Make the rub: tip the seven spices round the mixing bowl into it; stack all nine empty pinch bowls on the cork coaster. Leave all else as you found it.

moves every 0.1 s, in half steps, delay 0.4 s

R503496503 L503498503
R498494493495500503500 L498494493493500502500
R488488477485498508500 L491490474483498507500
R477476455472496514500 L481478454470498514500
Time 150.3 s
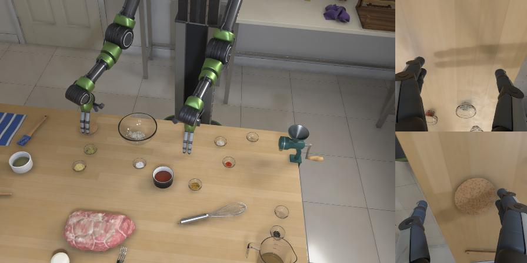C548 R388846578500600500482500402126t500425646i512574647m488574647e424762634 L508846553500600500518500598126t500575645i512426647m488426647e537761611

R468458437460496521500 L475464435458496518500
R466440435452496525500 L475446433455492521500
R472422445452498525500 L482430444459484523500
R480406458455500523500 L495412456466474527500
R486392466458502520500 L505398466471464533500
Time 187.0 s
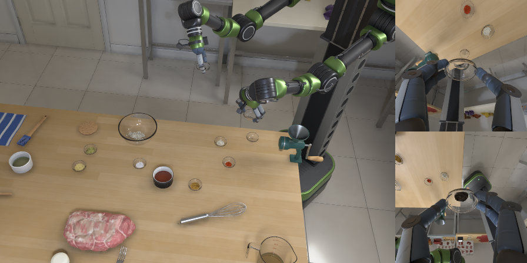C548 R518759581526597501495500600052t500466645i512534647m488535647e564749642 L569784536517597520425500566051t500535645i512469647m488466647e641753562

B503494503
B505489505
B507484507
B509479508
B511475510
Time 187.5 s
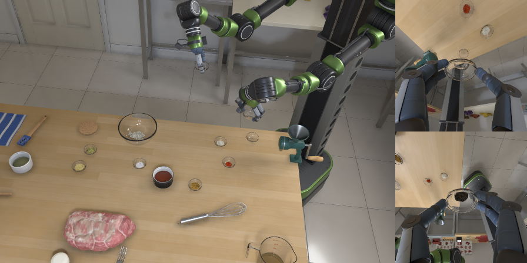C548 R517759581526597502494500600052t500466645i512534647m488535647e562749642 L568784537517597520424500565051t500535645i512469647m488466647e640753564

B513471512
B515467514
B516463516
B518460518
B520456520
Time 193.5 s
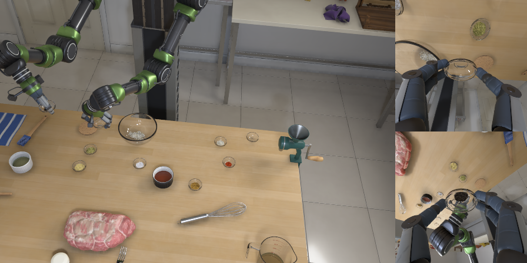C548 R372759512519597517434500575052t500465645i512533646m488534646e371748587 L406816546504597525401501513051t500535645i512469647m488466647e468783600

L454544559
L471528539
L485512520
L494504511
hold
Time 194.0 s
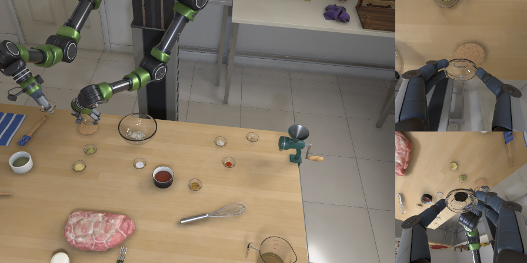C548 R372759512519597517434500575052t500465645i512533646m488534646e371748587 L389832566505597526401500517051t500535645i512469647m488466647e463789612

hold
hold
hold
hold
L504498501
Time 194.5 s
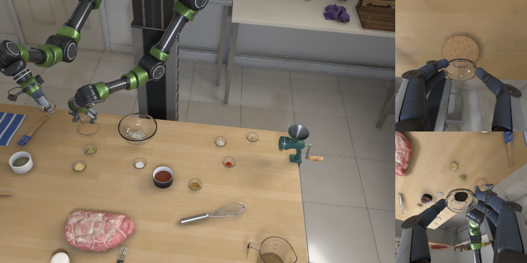C548 R372759512519597517434500575052t500465645i512533646m488534646e371748587 L384836571504597526401500517051t500535645i512469647m488466647e462789614

L506498500
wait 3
L501508503
L501520503498500499500
L503536503
L503542503
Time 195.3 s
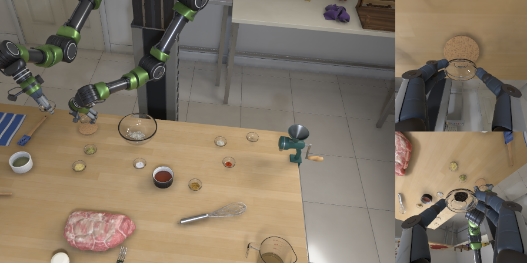C548 R372759512519597517434500575052t500465645i512533646m488534646e371748587 L385836571504597526401500517051t500535645i512469647m488466647e462789614

L503538503500502500500
L503528503t500494500i500505499m500507499
L501516503t500498500i500502500m500502500
L501510503t500501500i500499500m500499500
Lt500502500i500497500m500498500
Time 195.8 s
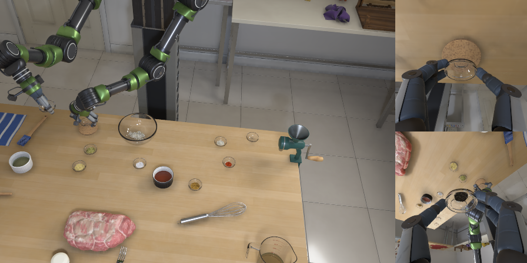C548 R372759512519597517434500575052t500465645i512533646m488534646e371748587 L385842571505597525401500517051t500535645i512469647m488466647e462790614

Lt500503500i500496500m500496500
L504496501t500504500i500495500m500495500
L504490501t500509500i500489500m500491500
L506468500t500507500
L511446497500498500500
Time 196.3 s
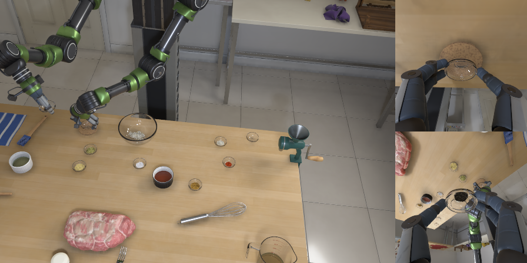C548 R372759512519597517434500575052t500465645i512533646m488534646e371748587 L385846571505597525402500518055t500537645i512467647m488465647e462790614

L529422488500496500500
L552408477500494500500
L575400463500490500500
R507500504 L593404452501488498500
R519510512499502502500 L609428443501486498500
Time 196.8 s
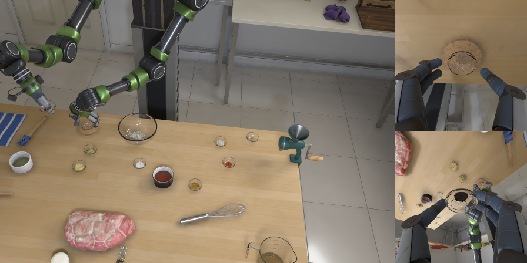C548 R372759512519597517434500575052t500465645i512533646m488534646e371748587 L386840570505597525402500518072t500545645i512456647m488456647e462790614

R536526524499506502500 L621454436501484498500
R561548540499510504500 L631478433501484498500
R583566554498514506500 L636488428500482500500
R599578565496512511500 L638496429500482500500
R606584570495510515500 L640498430500482500500
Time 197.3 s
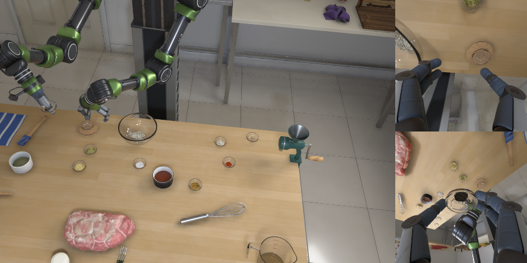C548 R374760513519597517435500576052t500465645i512533646m488534646e372749588 L403822561502597525400500509073t500546645i512456647m488455647e469792612

R608584570496504520500 L640498430501484498500
R606586570495500522500 L639498427501484498500
R606586568495496523500 L637496426501482498500
R606588570495494523500 L636492428500482500500
R606586570495488523500 L636484430498482499500
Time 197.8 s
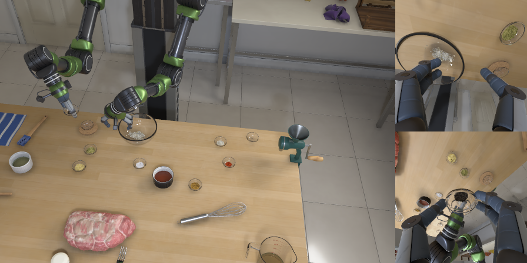C548 R392775524513598513441498581052t500465645i512533646m488534646e383771597 L431820545499597526400500496073t500546645i512456647m488455647e482794607

R606586570495484523500 L636476430498482499500
R606586570494482525500 L634470430499482497500
R604586569494480525500 L634468430501484498500
R604586569493476523500 L634468430501484498500
R600584568493474523500 L634466430498482499500
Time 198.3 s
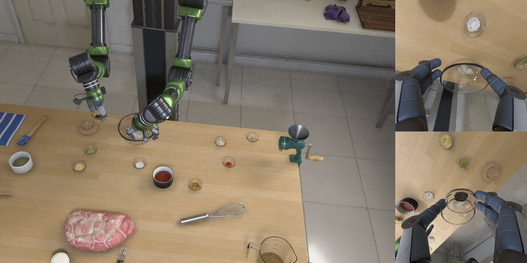C548 R414794538496600509439491579052t500465645i512533646m488534646e399790612 L460819529496597526401500483073t500546645i512456647m488455647e494792600

R591578563493474521500 L631466431498482499500
R577564554494476517500 L631466431498482499500
R554546541494482511500 L631466431499482497500
R532528525496488507500 L629468432499484497500
R515514513 L616470439498486499500
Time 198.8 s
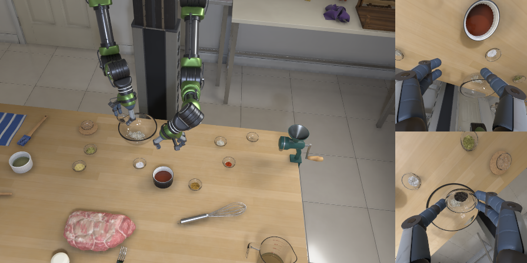C548 R436813552477597501429482568052t500465645i512533646m488534646e411801630 L489812514492597525404500471073t500546645i512456647m488455647e506784589

R504506508 L599472448498486499500
Ri500494499m500493499 L570478464
L545484479499494497500
R499498504 L521492492
L509494499
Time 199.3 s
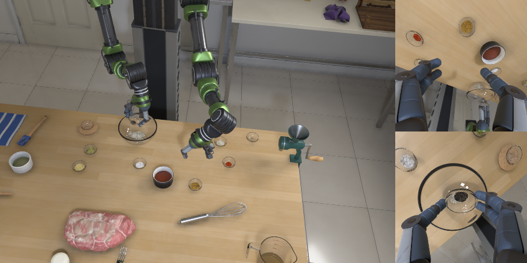C548 R445821558470595496424479561052t500465645i512533646m488534646e414804639 L516806499489596524409500459073t500546645i512456647m488455647e520767578

hold
hold
hold
hold
hold
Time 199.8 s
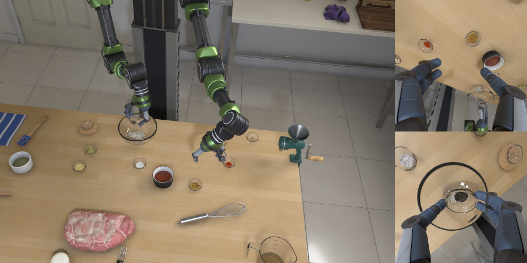C548 R445821558470595496424479561052t500465645i512533646m488534646e414804640 L524804494489597523410501456073t500546645i512456647m488455647e526757573

R497498503 L496498505
R495498503 L492498506
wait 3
R497498501
hold
hold
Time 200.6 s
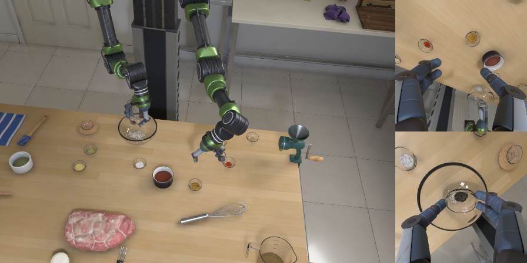C548 R445821558470595496424479561052t500465645i512533646m488534646e414804640 L524804494489597523410501456073t500546645i512456647m488455647e526758574

R496500501494500511500
R494500500486498523500
R494502500476498543500
R494502500467496557500
R495502503460496567500
R499504504456496570500
R504504508456496572500
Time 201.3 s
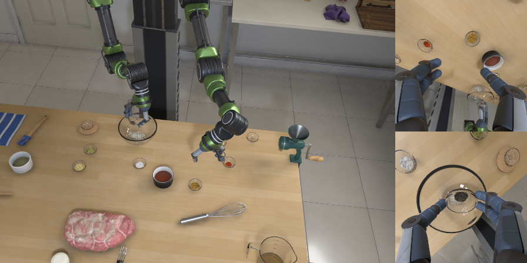C548 R444821558465594493425477561052t500465645i512533646m488534646e414804640 L524804494489597523410501456073t500546645i512456647m488455647e526758574

R508504507456494572500
R513504511456494572500
R517504514454494571500
R518498514455494569500
R518488514455494569500
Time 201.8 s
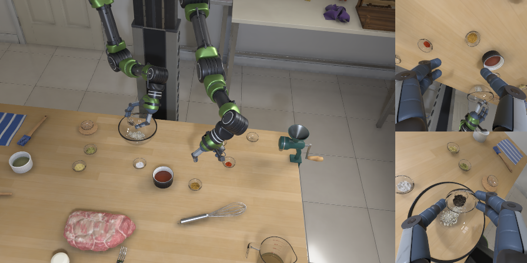C548 R443821557428563470438462569052t500465645i512533646m488534646e418806648 L524804494489597523410501456073t500546645i512456647m488455647e526758574

R517468514455496569500
R515452513455496568500
R511444512460496561500
R509448511465496550500
R506464508477496533500
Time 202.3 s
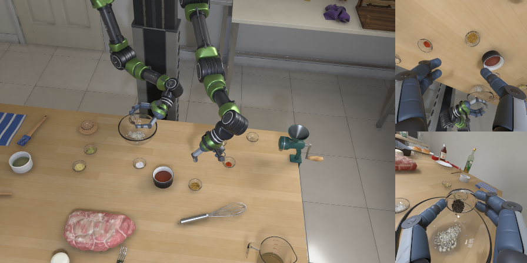C548 R446820559411507456457458580052t500465645i512533646m488534646e421806653 L524804494489597523410501456073t500546645i512456647m488455647e525758574

R503480505488498517500
R499492504
hold
hold
hold
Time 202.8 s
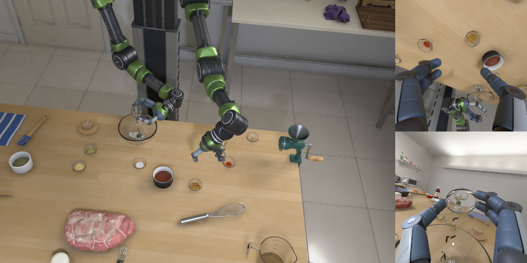C548 R449810561419459458470467589052t500465645i512533646m488534646e423806652 L524804494489597523410501456073t500546645i512456647m488455647e525758574

hold
hold
R495500503502502494500
R492504499513502479500
R489510496525504460500
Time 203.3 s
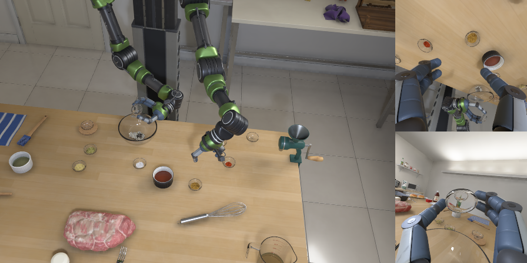C548 R449809561420456458471467590052t500465645i512533646m488534646e423806652 L524804494489597523410501456073t500546645i512456647m488455647e525758574

R482516496535504442500
R473518498541506431500
R453516504540508422500
R430514509535512419500
R412510514527516416500
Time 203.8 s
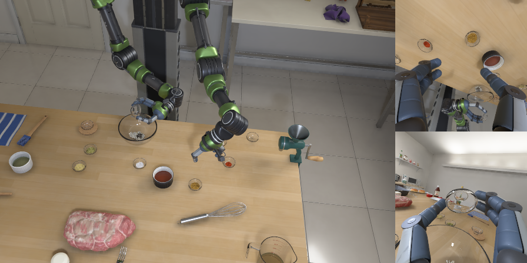C548 R448810560416467457469465588052t500465645i512533646m488534646e423806653 L524804494489597523410501456073t500546645i512456647m488455647e525758574

R400508518525520416500
R395502521523522415500
R392496522523522415500
R390494521523522415500
R390494521523522415500
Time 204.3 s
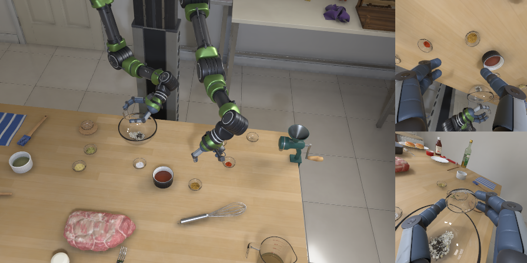C548 R437815561412528462454464581052t500465645i512533646m488534646e416808655 L524804494489597523410501456073t500546645i512456647m488455647e525758574

R390498521523522417500
R388508521523520417500
R388532521523520417500
R388556521523520417500
R397572519523520423500
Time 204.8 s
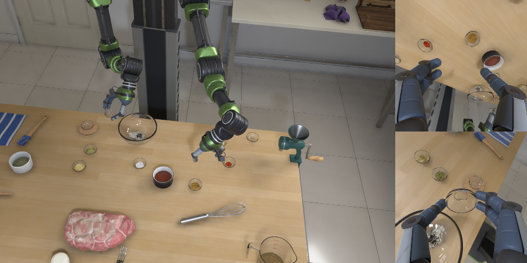C548 R415817565443581484449481584052t500465645i512533646m488534646e405810657 L524804494489597523410501456073t500546645i512456647m488455647e526758574

R410572519520518433500
R434554515513514452500
R456534511508508469500
R479518506503504484500
R491508503
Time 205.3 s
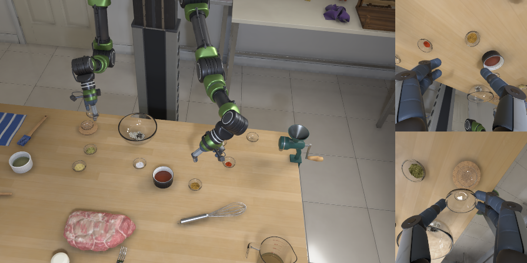C548 R393825569499600505455495589052t500465645i512533646m488534646e395811658 L524804494489597523410501456073t500546645i512456647m488455647e526758574

hold
hold
hold
R499510502
R500524500
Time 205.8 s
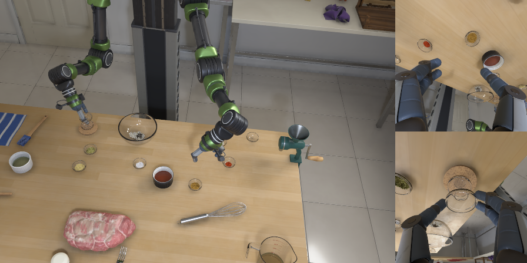C548 R384833571524597511461499592052t500465645i512533646m488534646e391811658 L523804494489597523410501456073t500546645i512456647m488455647e526758574

R501538498498500499500
R501544498
R500538500
R500528500t500507499i500496500m500495500
R500516500t500502500i500498500m500498500
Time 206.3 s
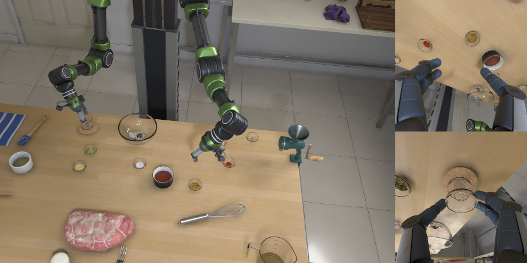C548 R384836571523597511461499592052t500465645i512533646m488534646e391811658 L524804494490597523410501456073t500546645i512456647m488455647e526758574

R499508502t500499500i500501500m500501500
R499504502t500498500i500502500m500502500
R499500502t500497500i500503500m500503500
R499494502t500496500i500504500m500504500
R499484502t500491500i500509500m500509500
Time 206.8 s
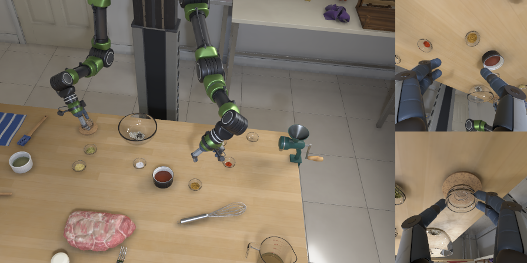C548 R384843570524597510461500592053t500465645i512534646m488535647e392811660 L524804494489597523410501456073t500546645i512456647m488455647e526758574

R502462494
R506444481500496500500
R515442448500492500500i500503500m500502500
R526454414501486498500
R535472385501482498500
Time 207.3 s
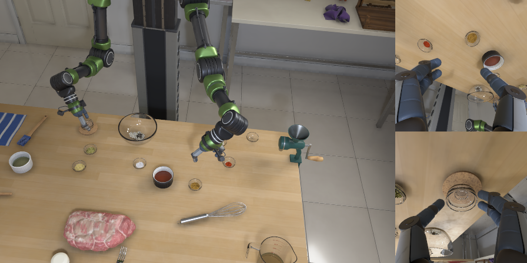C548 R384842570524597510461500592066t500458646i512540646m488541647e392811660 L524804494489597523410501456073t500546645i512456647m488455647e526758574

R538490374500480500500
R539508378500480500500 L499498504
R534520393498482499500
R524520424498486499500
R515516452
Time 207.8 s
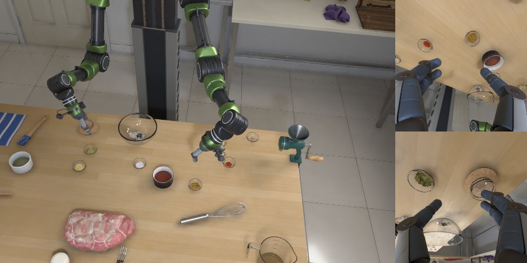C548 R389832555523596513453500588073t500454645i512544646m488545647e389808645 L524804494490597523410501456073t500546645i512456647m488455647e526758574

R507510477
R501504490
hold
R500500500
R499500502
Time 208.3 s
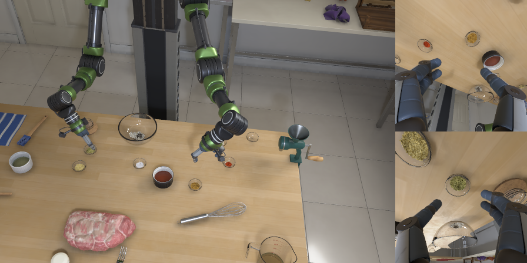C548 R395836536522596515444499583074t500454645i512544646m488545647e388799626 L524804494490597523410501456073t500546645i512456647m488455647e526758574

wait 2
R497510503
R497524503498498499500t500504500i500496500m500496500
R495542503t500505500i500495500m500495500
R496550501t500505500i500495500m500495500
R496548501t500505500i500495500m500495500
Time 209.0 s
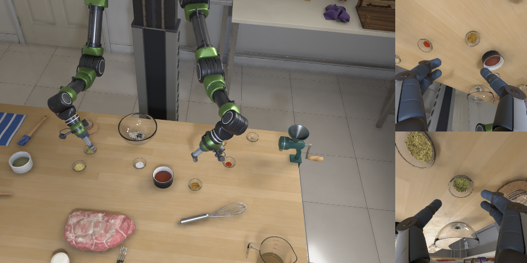C548 R395836535522597515444500583074t500454645i512544646m488545647e388799625 L524804495489597523410501456073t500546645i512456647m488455647e526758574

R497538501t500505500i500495500m500495500
R499522502t500505500i500495500m500495500
R499510504t500505500i500495500m500495500
Rt500505500i500495500m500495500
Rt500501500i500495500m500495500
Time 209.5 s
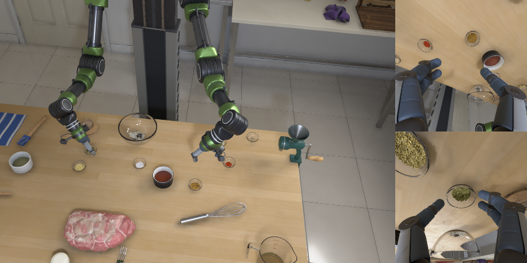C548 R394845535522596515443500582062t500460645i512539646m488539647e388799626 L524804495489597523410501456073t500546645i512456647m488455647e526758574

R499500502t500502500i500499500m500499500
Rt500506499i500497499m500497499
R499492502t500510498i500495499m500495499
R501482503t500510498i500494499m500493499
R506454506499498502500i500493499
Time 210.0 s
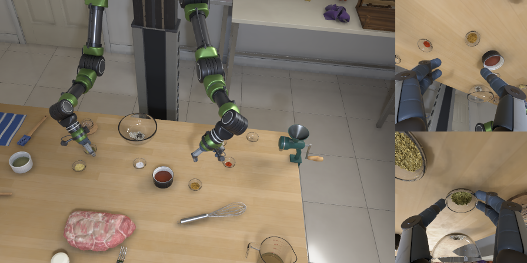C548 R394848535522597514443501582054t500463646i512534647m488534647e388799627 L524804495489597523410501456073t500546645i512456647m488455647e526758574

R516428509499498504500m500492499
R536400518498496508500
R558386529497494510500
R578382540496490513500
R590390546494488517500
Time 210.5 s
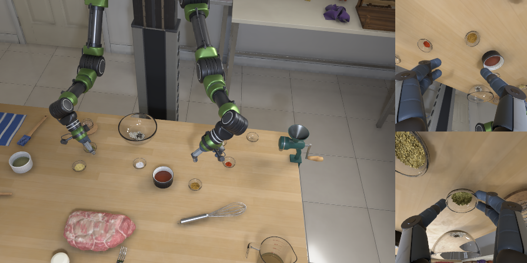C548 R395843535521597514443501582052t500465645i512534646m488535646e388799627 L524804494490597523410501456073t500546645i512456647m488455647e526758574

R607420553491482527500
R624452559489476534500
R637482565487472542500
R638502567486470544500
R627514562487472542500
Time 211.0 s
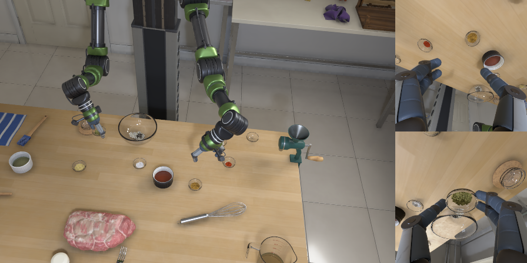C548 R409821541511599511438498578052t500465645i512534646m488535646e394800628 L524804495489597523410501456073t500546645i512456647m488455647e526758574

R607522553489476534500
R576520539492482525500
R546514525495488515500
R522506516
R510502507
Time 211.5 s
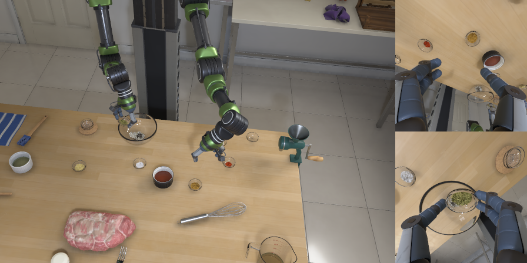C548 R436819554479598501426484566052t500465645i512534646m488535646e408803635 L524804495489597523410501456073t500546645i512456647m488455647e526758574

hold
hold
R499498504498500499500
hold
hold
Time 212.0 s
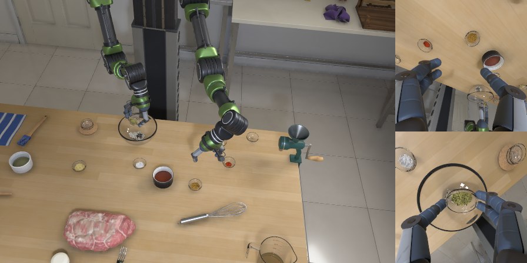C548 R445821558470595496424479561052t500465645i512534646m488535646e413804639 L524804494489597523410501456073t500546645i512456647m488455647e525758574

hold
R496500501494500511500
R494500500486500525500
R494502500476498543500
R494502500466498559500
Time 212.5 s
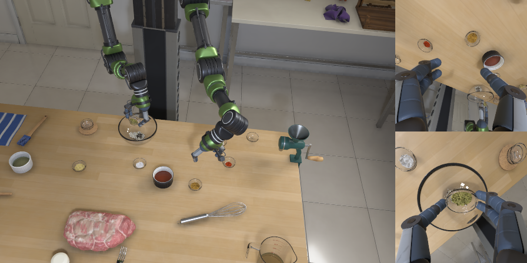C548 R445821558471595496424479561052t500465645i512534646m488535646e413804640 L524804495489597523410501456073t500546645i512456647m488455647e525758574

R496502501462496567500
R499502502458496571500
R504502506456496572500
R508504509456496572500
R513504511456494572500
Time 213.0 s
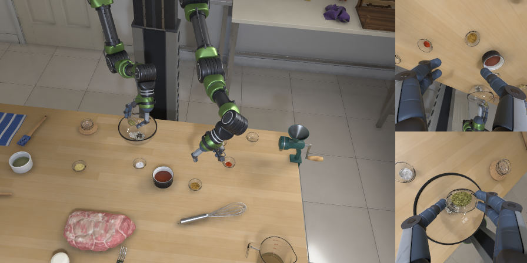C548 R443821557447583483430469564052t500465645i512534646m488535646e416805643 L524804495489597523410501456073t500546645i512456647m488455647e526758574

R517504514456494572500
R518498514455494569500
R518488514455494569500
R517468514455494569500
R515452513455494569500
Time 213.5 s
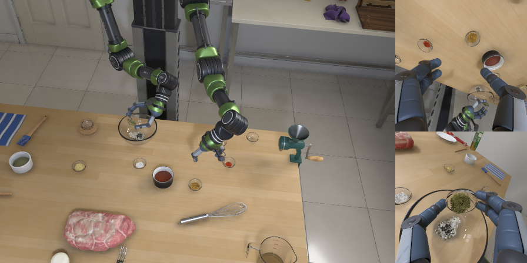C548 R444821557415537462448458574052t500465645i512534646m488535646e420806650 L524804495489597523410501456073t500546645i512456647m488455647e525758574

R513444513459496562500
R510448509465496550500
R506464508477498533500
hold
hold
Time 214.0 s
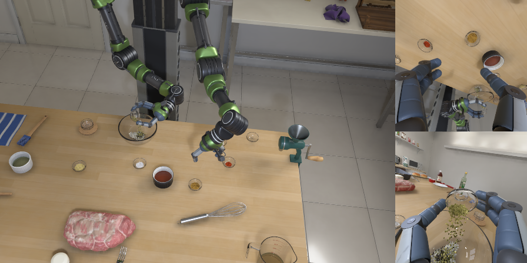C548 R448815559413477456466462586052t500465645i512534646m488535646e423806652 L524804495489597523410501456073t500546645i512456647m488455647e525758574

hold
hold
R497496501501500498500
R496498501504500495500
R492504499515502480500
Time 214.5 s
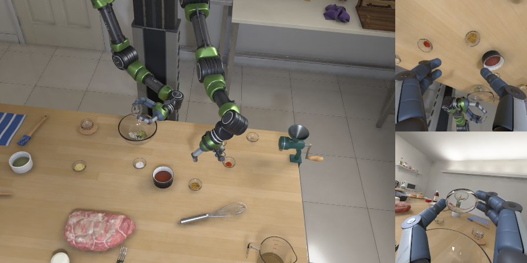C548 R449809560420456459472468590052t500465645i512534646m488535646e424806652 L524804495489597523410501456073t500546645i512456647m488455647e525758574

R488510498525502462500
R482516496535504442500
R473518498542506429500
R453520502540508422500
R430520509533512418500
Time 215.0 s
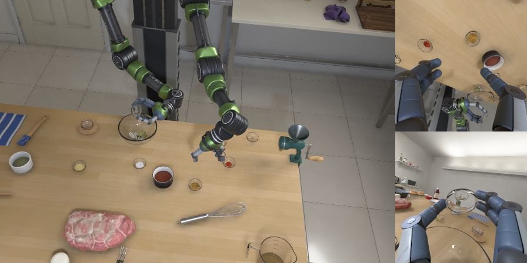C548 R448810560417463458470465589052t500465645i512534646m488535646e423806652 L524804495489597523410501456073t500546645i512456647m488455647e525758574

R411518516527516416500
R400516518525520416500
R393512520523522415500
R391508520523522415500
R390504521523522415500
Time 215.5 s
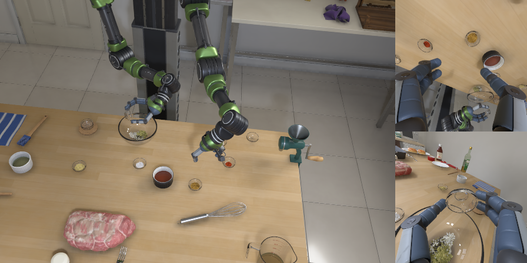C548 R439815560411522461455463581052t500465645i512534646m488535646e419807654 L524804495489597523410501456073t500546645i512456647m488455647e525758574

R390502521523522415500
R390502521523522415500
R388506521523520417500
R386520520523520417500
R388536521523520417500
